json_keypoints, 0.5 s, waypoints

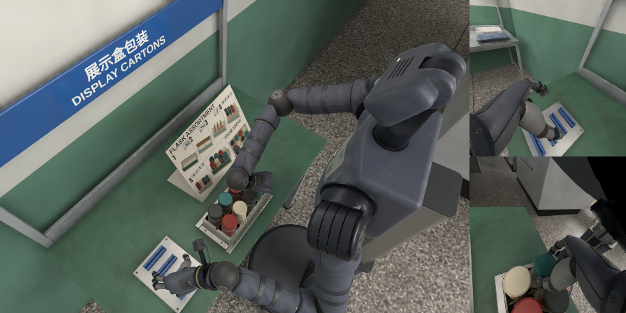R 324 -11 986, 19 -25 -95, -79 -61 0, 32, tips 15 15 124, 14 79 125, 6 45 62, -10 43 56, -22 41 51. L 416 420 1052, 58 -28 -77, -43 -90 0, 86, tips 15 3 124, 24 -97 126, 7 -97 125, -10 -40 66, -22 -39 60. Base. Camera 178 531 2024, 23 -48 -85, -87 -49 4
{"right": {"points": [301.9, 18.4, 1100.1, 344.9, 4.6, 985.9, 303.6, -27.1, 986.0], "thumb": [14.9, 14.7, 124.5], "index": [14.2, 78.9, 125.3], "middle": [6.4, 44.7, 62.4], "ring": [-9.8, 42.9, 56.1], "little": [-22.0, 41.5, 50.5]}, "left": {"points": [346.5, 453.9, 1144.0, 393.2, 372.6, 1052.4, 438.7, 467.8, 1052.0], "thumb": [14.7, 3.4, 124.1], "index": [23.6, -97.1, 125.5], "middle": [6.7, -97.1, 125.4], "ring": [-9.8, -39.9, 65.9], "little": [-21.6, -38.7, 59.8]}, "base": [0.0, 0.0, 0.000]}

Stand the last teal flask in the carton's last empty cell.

{"right": {"points": [301.0, 18.4, 1077.4, 338.5, 0.4, 963.3, 308.9, -22.4, 963.3], "thumb": [16.5, 35.8, 120.5], "index": [16.7, 58.2, 121.4], "middle": [6.3, 44.8, 62.4], "ring": [-9.9, 43.0, 56.0], "little": [-21.8, 41.5, 50.4]}, "left": {"points": [346.4, 453.9, 1144.2, 393.1, 372.7, 1052.6, 438.7, 467.8, 1052.2], "thumb": [14.7, 3.1, 124.2], "index": [23.7, -97.3, 125.5], "middle": [6.7, -97.3, 125.4], "ring": [-9.9, -39.9, 65.8], "little": [-21.4, -39.1, 59.5]}, "base": [0.1, 0.0, 0.000]}
